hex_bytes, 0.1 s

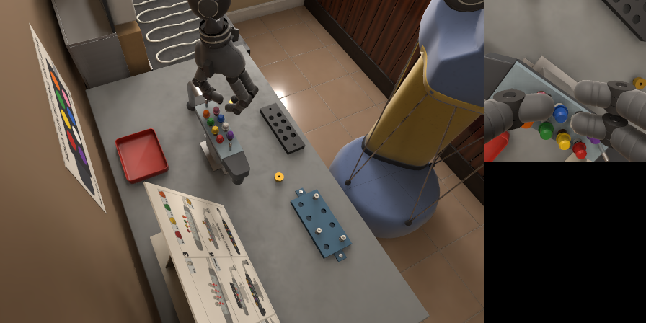R -4 603 511, 13 99 -7, 87 -15 -46, 15, tips 0 -21 159, 15 17 160, -15 17 160. Base. Camera 769, 5 86 50, 100 -6 0

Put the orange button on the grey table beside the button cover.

77A78F7FC7EB7E78FFE8C80081281480081E81880082A817800800800
